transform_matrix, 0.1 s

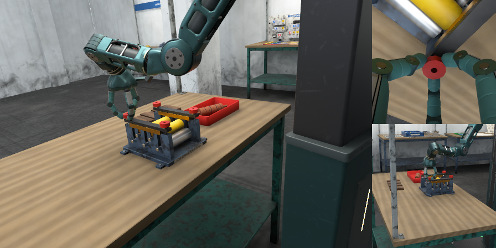R 503 180 133, 0 0 -100, -39 92 0, 24, tips 0 -20 151, 18 10 152, -18 11 151. Base. Camera -323 510 411, 77 -53 -36, -59 -80 -9
matrix: -0.919 -0.393 0.000 0.503 -0.393 0.919 -0.001 0.180 0.000 -0.001 -1.000 0.133; gripper: 0.024; thumb: 0.000 -0.020 0.151; index: 0.018 0.010 0.152; middle: -0.018 0.011 0.151
base: 0.000 0.000 0.000

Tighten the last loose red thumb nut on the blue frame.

matrix: -0.923 -0.385 0.000 0.502 -0.385 0.923 0.000 0.180 0.000 0.000 -1.000 0.134; gripper: 0.009; thumb: 0.000 0.007 0.136; index: -0.015 -0.009 0.127; middle: 0.014 -0.007 0.128
